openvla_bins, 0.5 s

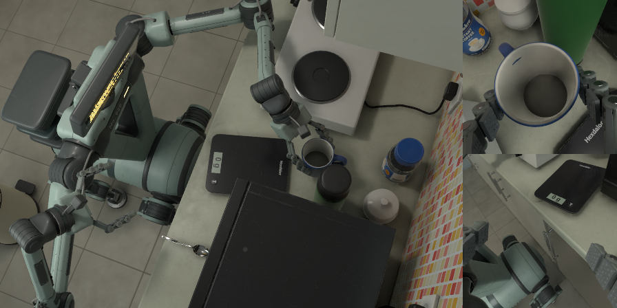R -263 84 1228, 68 -36 64, 43 90 4, 116. L 218 8 1290, 55 64 53, -68 72 -15, 77. Camera 1354, -11 -30 -95

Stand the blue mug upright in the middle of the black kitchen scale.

128 128 128 128 128 128 255 43 126 136 126 122 112 148
